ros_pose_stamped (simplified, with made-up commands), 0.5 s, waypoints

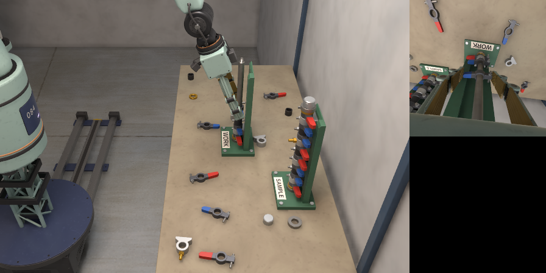R 872 -7 175, 38 0 -93, 0 100 -1, 88. Base. Camera 777 -1170 977, -1 78 -63, 100 1 -1
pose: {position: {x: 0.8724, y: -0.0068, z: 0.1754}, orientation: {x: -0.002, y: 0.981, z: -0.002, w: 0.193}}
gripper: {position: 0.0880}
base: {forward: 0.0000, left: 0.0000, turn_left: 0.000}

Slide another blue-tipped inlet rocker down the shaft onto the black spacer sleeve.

pose: {position: {x: 0.8725, y: -0.0074, z: 0.1375}, orientation: {x: -0.003, y: 0.981, z: 0.000, w: 0.193}}
gripper: {position: 0.0824}
base: {forward: 0.0001, left: -0.0001, turn_left: 0.000}
